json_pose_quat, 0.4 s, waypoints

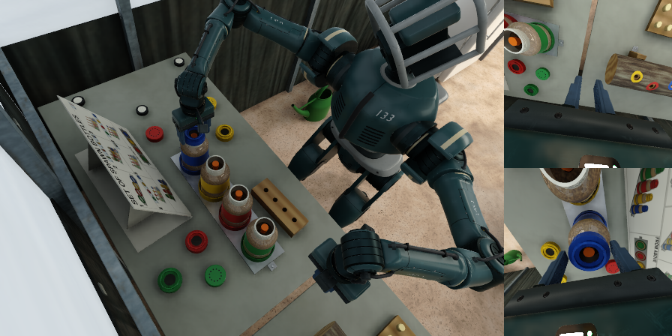R 497 -278 170, -1 -1 -100, 100 0 -1, 76. L 509 276 282, 0 0 -100, 0 100 0, 23. Base. Camera 798 262 996, -39 -36 -85, -80 59 12
{"right": {"position": [0.497, -0.278, 0.170], "rotation": [0.002, -0.708, -0.706, 0.006], "gripper": 0.076}, "left": {"position": [0.509, 0.276, 0.282], "rotation": [0.000, -0.002, 1.000, 0.000], "gripper": 0.023}, "base": [0.000, 0.000, 0.000]}

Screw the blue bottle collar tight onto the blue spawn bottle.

{"right": {"rotation": [0.003, -0.317, -0.949, 0.006]}, "left": {"position": [0.509, 0.276, 0.283], "rotation": [0.000, -0.001, 1.000, 0.000]}}
